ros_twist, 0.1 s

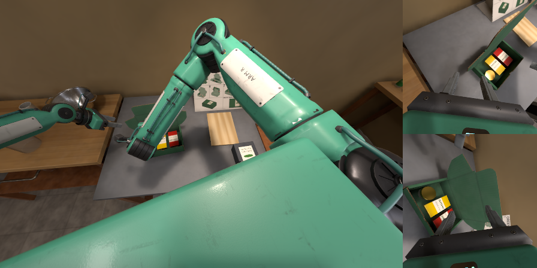R 555 55 242, 82 -12 -55, 53 -18 83, 73. L 666 215 225, 27 -51 -82, -88 -47 0, 52. Base. Head -22 57. Camera 121 -24 758, 50 -21 -84, -38 -93 0

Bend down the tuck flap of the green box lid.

right_twist: {linear: {x: -0.023, y: -0.035, z: 0.093}, angular: {x: -0.28, y: -0.56, z: 0.10}}
right_gripper: {position: 0.076}
left_twist: {linear: {x: 0.028, y: -0.019, z: -0.003}, angular: {x: -0.08, y: 0.01, z: -0.39}}
left_gripper: {position: 0.052}
cmd_vel: {linear: {x: 0.000, y: 0.000}, angular: {z: 0.00}}
head: {pan: 0.00, tilt: 0.00}
